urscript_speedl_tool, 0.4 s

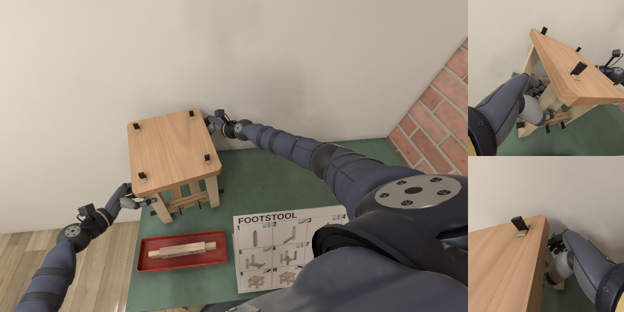R -145 628 602, -81 58 -11, -14 0 99, 54, tips 15 12 124, 21 81 126, 4 81 125, -13 81 121, -28 84 110. L -264 629 338, 85 43 32, 35 1 -94, 30, tips 15 -23 124, 21 -68 126, 4 -68 126, -13 -68 122, -28 -64 109. Base. Head -32 52. Camera 834, 0 79 62, 100 0 0

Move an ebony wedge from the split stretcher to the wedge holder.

speedl(in_tool([-0.003, 0.004, -0.012, 0.00, 0.00, 0.00]), a=5) # right
rq_move(111) # right
set_thumb([0.000, 0.000, 0.000]) # right
set_index([0.000, 0.000, 0.000]) # right
set_middle([0.000, 0.000, 0.000]) # right
set_ring([0.000, 0.000, 0.000]) # right
set_little([0.000, 0.000, 0.000]) # right
speedl(in_tool([0.000, 0.000, 0.000, 0.00, 0.00, 0.00]), a=5) # left
rq_move(214) # left
set_thumb([0.000, 0.000, 0.000]) # left
set_index([0.001, -0.003, 0.002]) # left
set_middle([-0.002, -0.002, -0.001]) # left
set_ring([0.000, 0.000, 0.000]) # left
set_little([0.000, 0.000, 0.000]) # left
set_base([0.000, 0.000, 0.000])
set_head([0.00, 0.00])
